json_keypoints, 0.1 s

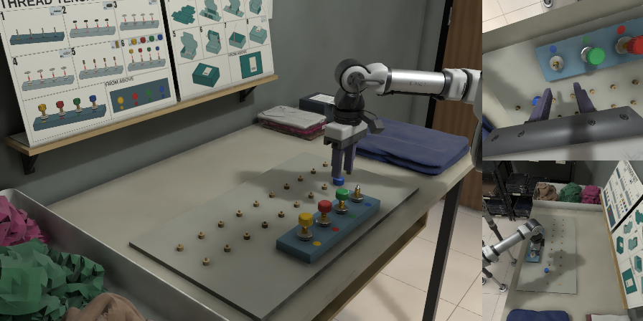R 620 -73 107, 1 0 -100, -13 99 0, 42. Base. Camera -42 793 597, 70 -59 -40, -64 -77 0
{"arm": {"points": [618.7, -73.5, 226.9, 623.7, -104.0, 106.9, 615.4, -42.8, 106.9]}, "base": [0.0, 0.0, 0.000]}

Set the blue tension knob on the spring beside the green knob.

{"arm": {"points": [642.3, -100.5, 215.9, 661.2, -125.4, 96.0, 624.7, -75.5, 95.8]}}
